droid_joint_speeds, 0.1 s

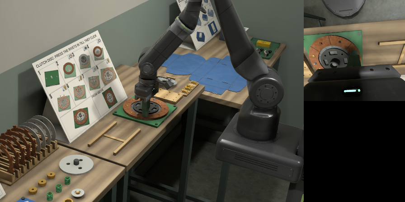R joints -19 41 104 0 35 20, 469 76 34, 1 0 -100, 1 100 0, 0. Torso joints 491. Base. Camera -200 1625 939, 34 -82 -45, -91 -42 7

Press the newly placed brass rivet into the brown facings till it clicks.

[0.00, -0.01, 0.00, 0.00, 0.01, 0.00, 1.00, -0.003, 0.000, 0.000, 0.00]
